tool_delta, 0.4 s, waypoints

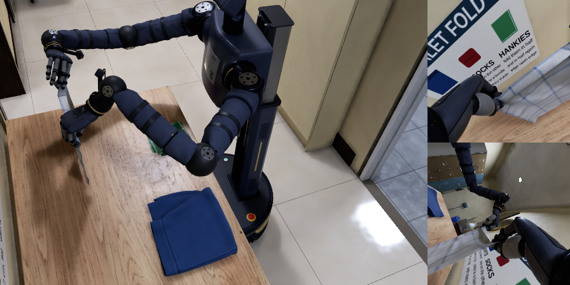R -451 923 1063, -3 47 -88, 64 -67 -38, 0, tips 17 45 123, 23 52 126, 8 48 126, -13 47 122, -27 48 109. L -357 941 850, -14 99 -1, 93 13 33, 0, tips 14 -44 124, 22 -51 126, 3 -48 126, -12 -47 122, -28 -49 109. Base. Camera 2046, 5 74 67, 100 -6 0

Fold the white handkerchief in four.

R501496497500501500500t503528485i495480491m497490494r500500500l500500500 L501498494498496505500t505469483i496521490m501510494r500500500l500499500 B500500500
